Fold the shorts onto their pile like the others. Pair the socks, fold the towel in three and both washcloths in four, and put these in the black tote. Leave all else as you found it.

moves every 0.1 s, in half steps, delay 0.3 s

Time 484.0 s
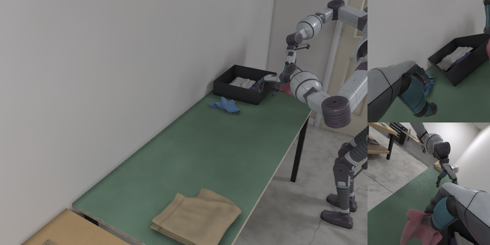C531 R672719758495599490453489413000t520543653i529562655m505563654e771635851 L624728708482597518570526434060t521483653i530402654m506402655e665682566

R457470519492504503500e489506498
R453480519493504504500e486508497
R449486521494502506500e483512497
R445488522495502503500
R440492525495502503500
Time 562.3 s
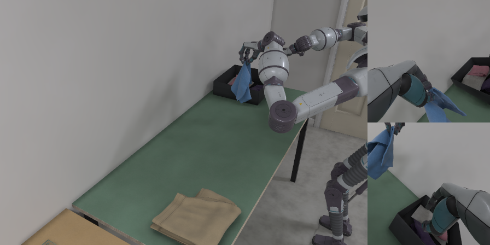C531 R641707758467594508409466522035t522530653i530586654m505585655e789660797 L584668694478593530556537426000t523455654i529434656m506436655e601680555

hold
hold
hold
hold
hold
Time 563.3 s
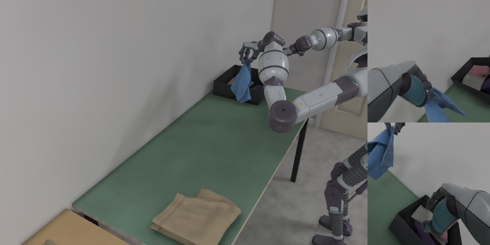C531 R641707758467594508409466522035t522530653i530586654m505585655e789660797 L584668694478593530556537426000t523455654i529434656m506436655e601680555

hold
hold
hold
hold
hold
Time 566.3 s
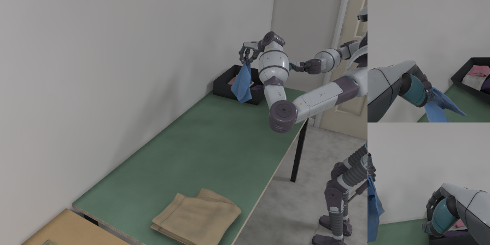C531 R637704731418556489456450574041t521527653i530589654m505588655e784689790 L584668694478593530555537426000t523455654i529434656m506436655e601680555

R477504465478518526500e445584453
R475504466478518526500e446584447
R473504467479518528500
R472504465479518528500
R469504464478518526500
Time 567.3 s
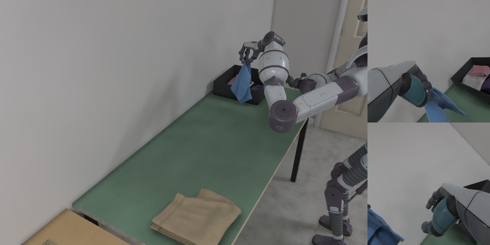C531 R624702714401511503500475597041t521527653i530589654m505588655e758730765 L584668694478593530555537426000t523455654i529434656m506436655e601680555

R456500449489510513500e432534425
R458502452495506507500e443522445
R466500462e456510460
R481502478
R493498492
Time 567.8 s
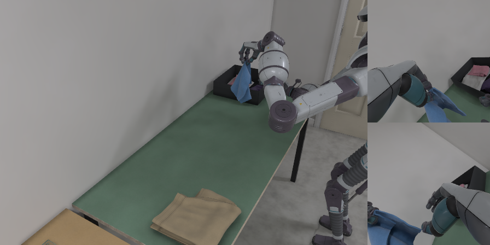C531 R613702703401495513514490599041t521527653i530589654m505588655e741743744 L584668694478593530556537426000t523455654i529434656m506436655e601680555

R500500500
hold
hold
hold
hold
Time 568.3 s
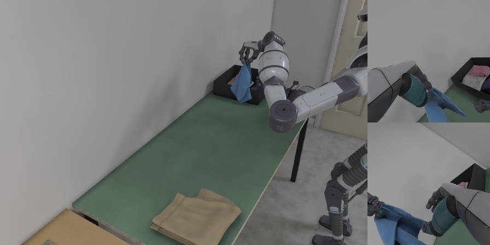C531 R610702699401495514515490598041t521527653i530589654m505588655e735744739 L584668694478593530555537426000t523455654i529434656m506436655e601680555

hold
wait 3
R494500501
R486498503
R477498503
R469498505
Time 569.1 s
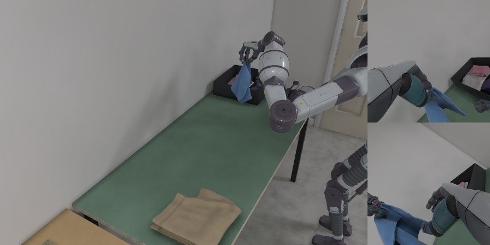C531 R610702699401495514514490598041t521527653i530589654m505588655e735744739 L584668694478593530555537426000t523455654i529434656m506436655e601680555

R463498504e474492498
R460496506e470490498
R460496506e471490497
R460496506e472492495
R462498505e475492495
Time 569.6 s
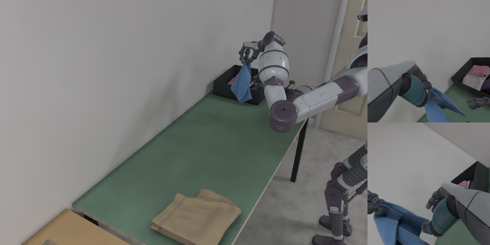C531 R604702700401495514515490598041t521527653i530589654m505588655e731743738 L584668694478593530555537426000t523455654i529434656m506436655e601680555

R466498505e477494494
R473496505e482494496
R481498503e487496498
hold
R497500499
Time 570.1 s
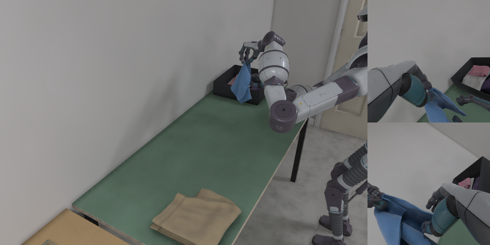C531 R594701701401495514514490598041t521527653i530589654m505588655e724741737 L584668694478593530555537426000t523455654i529434656m506436655e601680555

hold
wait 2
Rt500505500i500497500m500496500
Rt500507500i500495500m500494500
hold
Rt500505500i500495500m500494500
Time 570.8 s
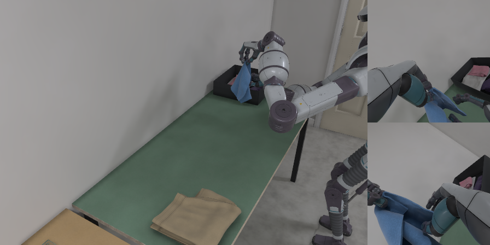C531 R591701701401495514514490598041t521527653i530589654m505588655e722741736 L584668694478593530555537426000t523455654i529434656m506436655e601680555

Rt500504500i500495500m500494500
Rt500504500m500494500
Rt500505500i500495500m500494500
Rt500505500i500495500m500494500
Rt500505500i500495500m500494500
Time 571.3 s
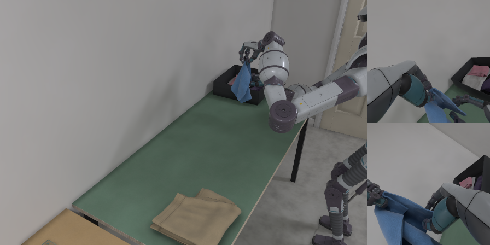C531 R591701701401495514514490598024t522536654i530581655m505579655e722741736 L584668694478593530555537426000t523455654i529434656m506436655e601680555

Rt500505500i500495500m500494499
Rt500505500i500495500m500494499
Rt499505500i500495500m500494500
Rt499505500i500495500m500495500
Rt500505500i500495500m500495500
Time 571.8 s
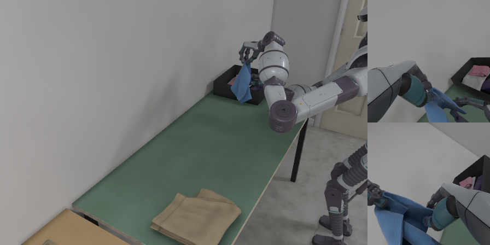C531 R591701701401495514514490598009t522543654i530574655m505570655e722741736 L584668694478593530555537426000t523455654i529434656m506436655e601680555

Rt500506500i500495500m500495500
Rt500507500i500494500
Rt500506499i500493499
Ri500494499
Rt502520493i499487495m501492496
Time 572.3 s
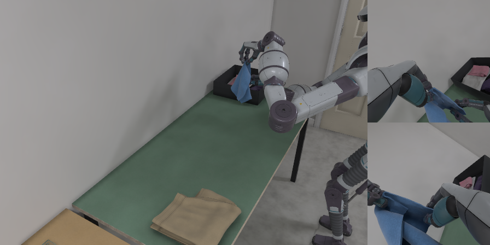C531 R591701701401495514514490598000t521547655i530568655m505564656e722741736 L584668694478593530555537426000t523455654i529434656m506436655e601680555

Rt503534487i499480491m502488494
Rt505543480i498474487m502485491
hold
hold
hold
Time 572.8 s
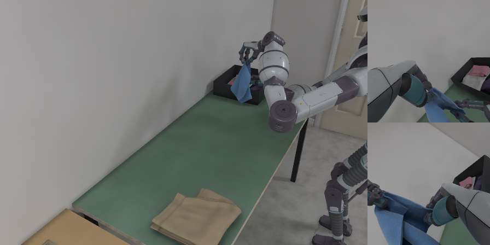C531 R591701701401495514514490598000t521549655i531565655m506563656e722741736 L584668694478593530555537426000t523455654i529434656m506436655e601680555

hold
hold
hold
hold
R501498502 L500498500i499528487
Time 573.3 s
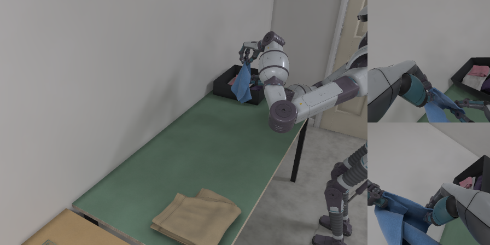C531 R591701701401495514514490598000t522549654i532565655m507563656e722741736 L584668694478593530555537426000t523455654i529434656m506436655e601680555

R503498505 L500496500t501475490i499516493m501503497
R504496507 L499496498t499500497i500493499m500487499
R506496506 L499496498t498518499i501480500m500478500
R505494504 L499494498t499521500i501476499m500481500
R505496504 Lt499522501i501478499m500483501
R503496505 L500496500t500509500i500491499m500492500
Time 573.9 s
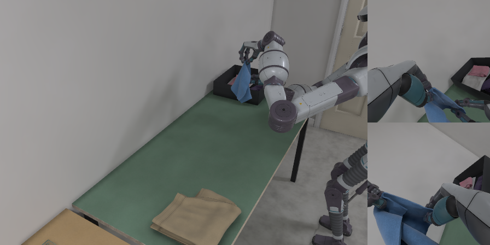C531 R592701702401495514514490598000t522549654i532565655m507563656e723741737 L584667694478593530555537426002t522455653i529432656m506432654e601680555

R503496505 L500496500t500501500m500496500
R502496504 Li500502500
hold
hold
hold
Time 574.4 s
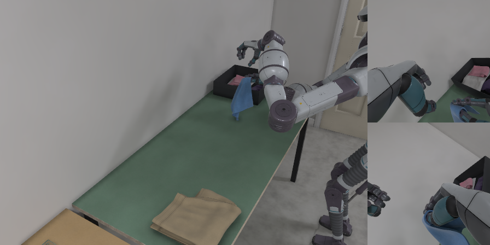C531 R593699703401495514514490598000t522549654i532565655m507563656e723740738 L584666693478593530555537426047t521476653i530408654m506409654e601679555

hold
R505496504503496496500 L495494491
R507492510505492493500 L491488480502500499500
R513486516511488487500e523476551 L485482467504502498500
R517482518515484485500e528466564 L483482459505502497500
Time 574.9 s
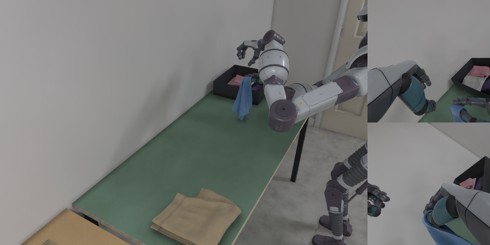C531 R593699703401495514514490598000t522549654i532565655m507563656e723740738 L584666693478593530555537426044t521474653i530410654m506409654e601679556

R517478523517482482500e532458576 L478482451505502497500
R517476523520480478500 L478486446507504496500
R515472524522478477500m500485492 L476488443507504496500
R514468522522478477500 L478492442506504494500
R510466519520478478500e525432575 L479500441510506493500
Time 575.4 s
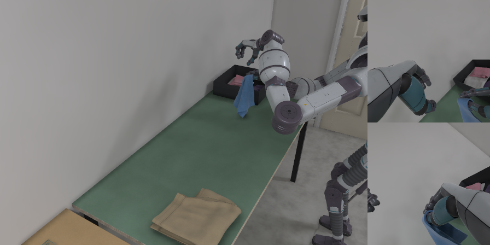C531 R596696707400505503502480598000t522550654i532565655m507563656e729734750 L580662685480592533555539426044t521474653i530410654m506409654e604676546

R508466519520478478500e519426574 L479508441511508492500
R505462518522478477500e517422570 L480516438512508489500
R506462515522478477500e516420564 L483524439512510489500
R504456516520478478500e513414561 L485528438514510488500
R504456516520478478500e511410558 L486534440514510488500
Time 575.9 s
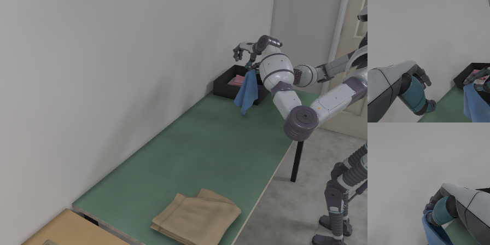C531 R599690711404524488480464591000t522550654i532565655m508563656e735719768 L575661671486590541553542427044t521474653i530410654m506409654e613672526

R501454515522478477500e509408554 L487536443514510488500
R499452512522478477500e506404549 L488536448515512490500
R498454508520478478500e502404542 L488538452514512488500
R498454508520478478500 L487538455512512489500
R494456506521478475500 L487540459512512489500
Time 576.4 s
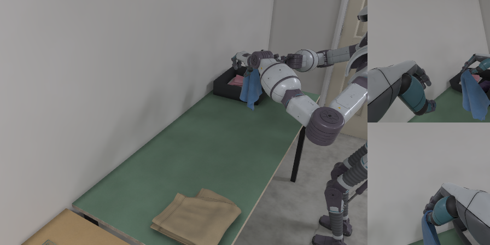C531 R600681714414545478456454577000t522550654i532565655m508563656e738699783 L572668656498586551551545427044t521474653i530410654m506409654e627662506

R493456504521478475500 L488542461514514488500
R491458500522478477500 L489544463513514486500
R492460502520478478500 L488546465514514488500
R493462499518480479500e486412512 L491544471512512489500
R493466499516482480500 L491540475513512491500
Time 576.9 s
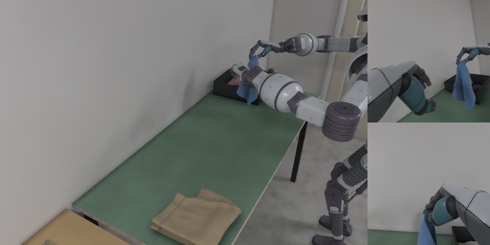C531 R600671715429565474434452558000t522550654i532565655m508563656e738676792 L570677646511579560548549427044t521474653i530410654m506409654e635652498

R494470497514486483500 L495532482510510493500
R495480498509490488500 L498524488506506494500
R497488499 L499514494
R498496501502498499500
L501500502500502500500
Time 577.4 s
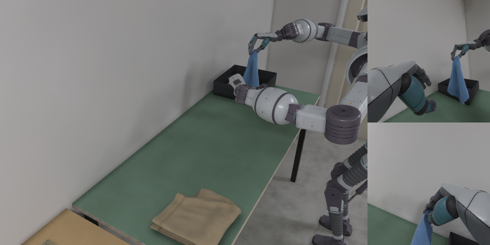C531 R598663715445580476419457539000t523550654i532565655m508563656e734657794 L568688639524570567545553428044t521474653i530410654m506409654e636656497

L500498500
R500500500
hold
hold
hold
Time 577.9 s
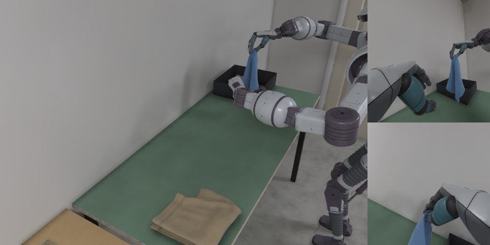C531 R598662715448582476417457536000t523550654i532565655m508563656e733654794 L568689638526569567544553428044t521474653i530410654m506409654e636658498

hold
hold
hold
hold
hold
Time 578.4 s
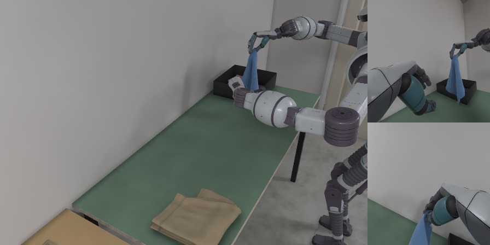C531 R598662715448582476417457536000t523550654i532565655m508563656e733654794 L568689638526569567544553428044t521474653i530410654m506409654e636657498

hold
hold
hold
hold
hold
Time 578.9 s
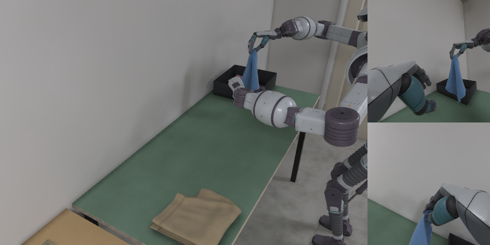C531 R598662715448582476417457536000t523550654i532565655m508563656e733654794 L568689638526569567544553428044t521474653i530410654m506409654e636657498

hold
hold
hold
hold
hold
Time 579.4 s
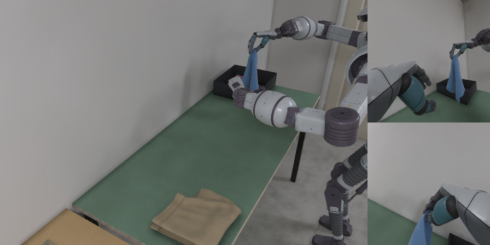C531 R598662715448582476417457536000t523550654i532565655m508563656e733654794 L568689638526569567544553428044t521474653i530410654m506409654e636657498

hold
hold
hold
hold
hold
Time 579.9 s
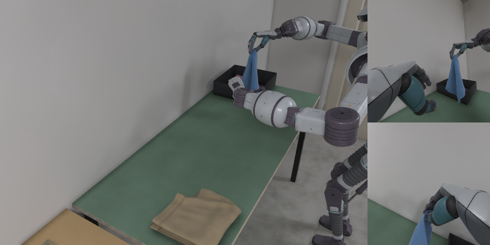C531 R598662715448582476417457536000t523550654i532565655m508563656e733654794 L568689638526569567544553428044t521474653i530410654m506409654e636657498

hold
hold
hold
hold
hold
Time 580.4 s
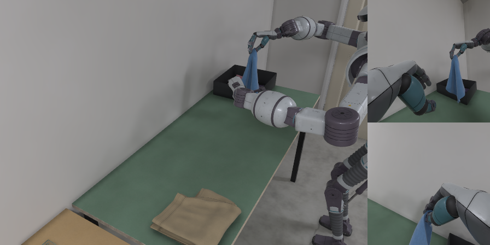C531 R598662715448582476417457536000t523550654i532565655m508563656e733654794 L568689638526569567544553428044t521474653i530410654m506409654e636657498

hold
hold
hold
hold
hold
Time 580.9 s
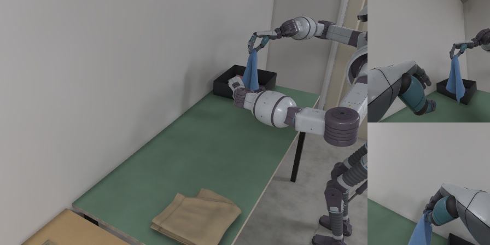C531 R598662715448582476417457536000t523550654i532565655m508563656e733654794 L568689638526569567544553428044t521474653i530410654m506409654e636657498

hold
hold
hold
hold
hold
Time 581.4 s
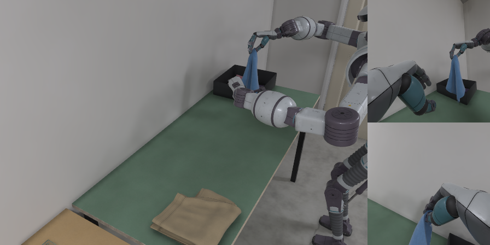C531 R598662715448582476417457536000t523550654i532565655m508563656e733654794 L568689638526569567544553428044t521474653i530410654m506409654e636657498

hold
hold
hold
hold
hold
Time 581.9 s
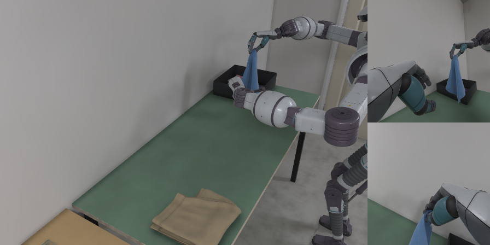C531 R598662715448582476417457536000t523550654i532565655m508563656e733654794 L568689638526569567544553428044t521474653i530410654m506409654e636657498

hold
hold
hold
hold
hold
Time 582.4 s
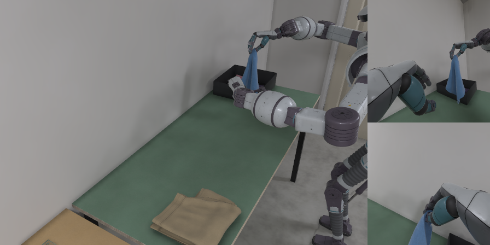C531 R598662715448582476417457536000t523550654i532565655m508563656e733654794 L568689638526569567544553428044t521474653i530410654m506409654e636657498

hold
hold
hold
hold
hold
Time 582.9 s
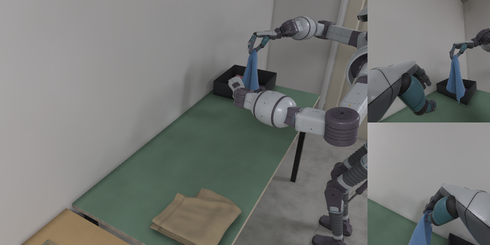C531 R598662715448582476417457536000t523550654i532565655m508563656e733654794 L568689638526569567544553428044t521474653i530410654m506409654e636657498

hold
hold
hold
hold
hold
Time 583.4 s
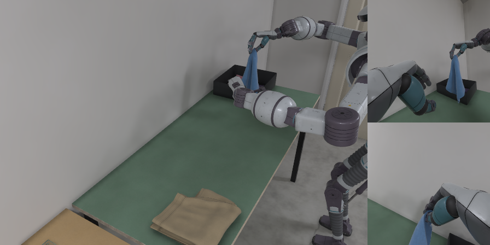C531 R598662715448582476417457536000t523550654i532565655m508563656e733654794 L568689638526569567544553428044t521474653i530410654m506409654e636657498

hold
hold
R500500500501494497500 L501502502501498497500
R500500500503490494500 L502506504503496496500
R501500502505482493500 L504508503503496494500e505510497
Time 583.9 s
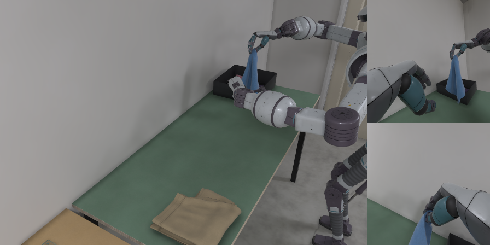C531 R598662715448582476417457536000t523550654i532565655m508563656e733654794 L568689638526569567544553428044t521474653i530410654m506409654e636657498

R501498502504478491500 L504510503504496491500e505514497
R502498504505474488500 L506514503505494488500e507514496
R500500500507470487500 L505514504505494488500e507514496
R500496500507468487500 L506514503508494489500e508522498
R500500500506468485500 L506516503508492489500e510524497
